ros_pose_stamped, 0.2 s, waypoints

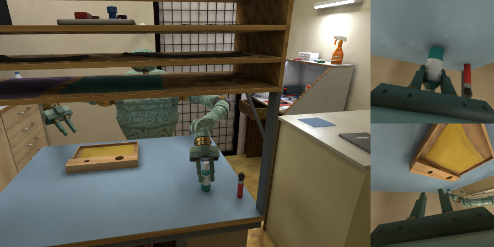R 472 -358 160, 52 55 -66, -72 69 0, 31. L 801 176 59, 75 -10 -65, 13 99 0, 35. Base. Camera 1502 -35 544, -92 18 -35, 19 98 -1
right_pose: {position: {x: 0.4716, y: -0.3583, z: 0.1604}, orientation: {x: -0.359, y: 0.836, z: 0.163, w: 0.382}}
right_gripper: {position: 0.0306}
left_pose: {position: {x: 0.8014, y: 0.1757, z: 0.0595}, orientation: {x: 0.056, y: 0.907, z: -0.028, w: 0.417}}
left_gripper: {position: 0.0350}
base: {forward: 0.0000, left: 0.0000, turn_left: 0.000}

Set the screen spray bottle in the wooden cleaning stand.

right_pose: {position: {x: 0.4713, y: -0.3584, z: 0.1606}, orientation: {x: -0.359, y: 0.836, z: 0.163, w: 0.382}}
left_pose: {position: {x: 0.8019, y: 0.1756, z: 0.0867}, orientation: {x: 0.056, y: 0.906, z: -0.029, w: 0.418}}
left_gripper: {position: 0.0251}
base: {forward: 0.0001, left: -0.0002, turn_left: 0.000}
